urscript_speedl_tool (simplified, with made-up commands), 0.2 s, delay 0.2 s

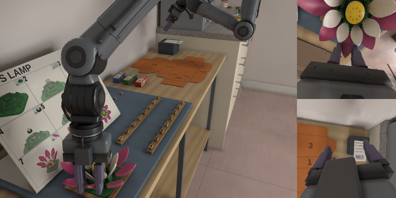R 112 304 1568, -48 79 39, 20 -33 92, 94. L -132 440 422, -1 98 -21, 100 0 -3, 31. Base. Camera 512, 0 46 89, 100 0 0

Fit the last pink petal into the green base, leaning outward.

right: speedl(in_tool([0.000, 0.000, 0.000, 0.00, 0.00, 0.00]), a=5)
right: rq_move(0)
left: speedl(in_tool([0.003, 0.001, 0.011, 0.00, 0.00, 0.00]), a=5)
left: rq_move(177)
set_base([0.000, 0.000, 0.00])
